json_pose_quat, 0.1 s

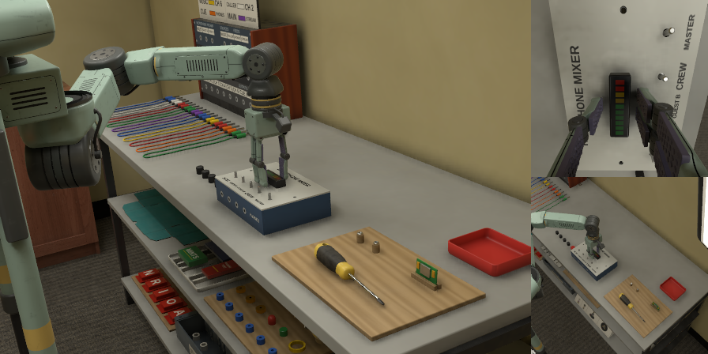R 660 31 80, 0 0 -100, -100 5 0, 42. Base. Camera -8 -1182 576, 44 83 -34, 86 -50 -8
{"arm": {"position": [0.660, 0.031, 0.080], "rotation": [0.001, 0.689, -0.725, 0.000], "gripper": 0.042}, "base": [0.000, 0.000, 0.000]}

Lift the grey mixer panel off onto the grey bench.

{"arm": {"rotation": [0.000, 0.689, -0.725, 0.001], "gripper": 0.013}}
